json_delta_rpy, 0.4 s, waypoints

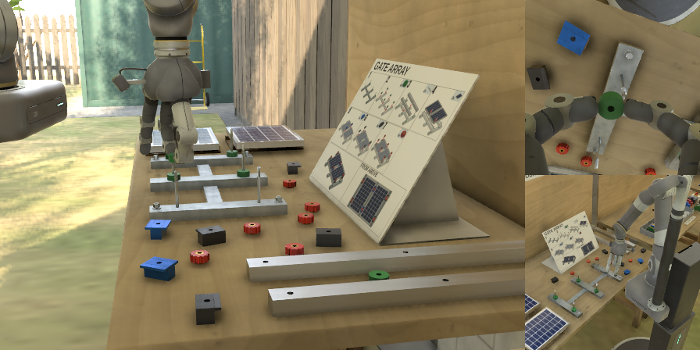R 408 -32 113, 0 -1 -100, -42 91 -1, 25, tips 0 -27 158, 30 111 167, 0 21 160, -30 110 168. Base. Camera 583 -1070 348, -2 97 -25, 100 2 -1

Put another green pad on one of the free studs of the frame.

{"arm": {"position": {"x": -5.1, "y": 15.6, "z": -2.0}, "rotation": {"roll": 0.6, "pitch": -0.1, "yaw": 0.1}, "grip": 0.07, "thumb": {"thumb_x": 0.0, "thumb_y": 1.6, "thumb_z": -0.1}, "index": {"index_x": 0.0, "index_y": 0.1, "index_z": -0.1}, "middle": {"middle_x": 0.0, "middle_y": -2.9, "middle_z": -1.1}, "ring": {"ring_x": 0.0, "ring_y": -0.1, "ring_z": 0.1}}, "base": {"forward": -0.2, "left": 0.0, "turn_left": 0.0}}
